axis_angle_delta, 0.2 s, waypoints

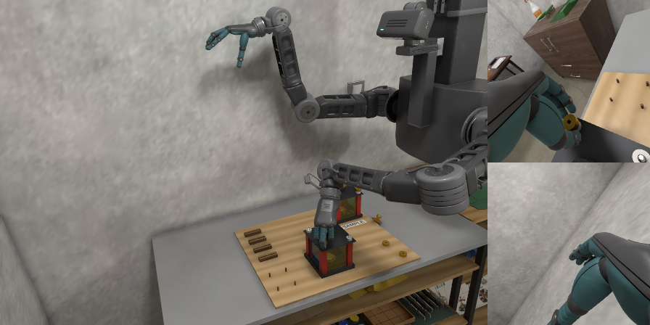R 666 -286 709, 59 -6 -80, 80 -7 59, 96, tips 15 -12 123, 21 106 124, 4 106 125, -13 107 122. L 513 76 147, 0 0 -100, -64 -77 0, 28, tips 15 -25 124, 24 -68 125, 7 -68 126, -10 -40 66. Base. Camera 970 881 830, -25 -88 -39, -94 31 -10

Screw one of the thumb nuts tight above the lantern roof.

left position: 0.0 0.0 0.0; gripper: 2.0; thumb: 0.0 -0.4 0.0; index: 0.0 0.5 0.0; middle: 0.0 0.6 0.0; ring: 0.0 0.0 0.0
base: 0.0 0.0 0.0
